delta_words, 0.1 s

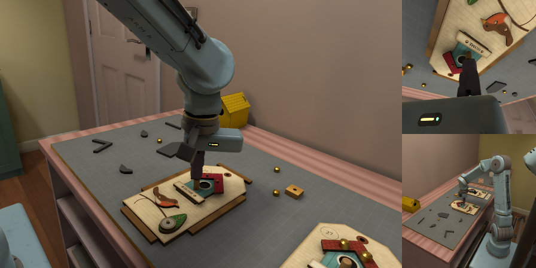R 10 263 418, 0 100 -1, -100 0 -1, 0. Base. Camera 332, 3 40 91, 100 -7 0

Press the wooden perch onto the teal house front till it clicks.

R down 10 away 1 tipaway 0 open 1 B500500500
